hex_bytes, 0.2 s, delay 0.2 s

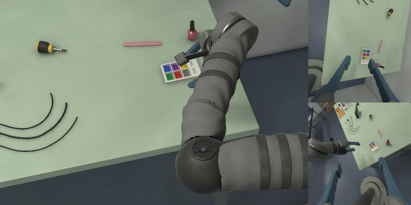R 250 819 931, -65 73 -19, 8 32 95, 124. L 40 1011 851, -34 87 37, -14 -44 89, 60. Camera 1177, -5 80 60, 100 6 0

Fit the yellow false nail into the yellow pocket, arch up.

done
